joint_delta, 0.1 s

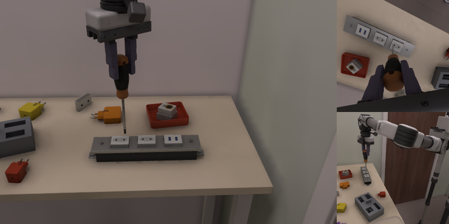R joints -50 103 82 104 76 94 66, 724 -28 218, 0 1 -100, -85 53 0, 28. Torso joints 549. Base. Camera 208 -280 474, 81 24 -53, 30 -95 2

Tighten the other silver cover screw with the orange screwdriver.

R525525522484483474205490 B500500500
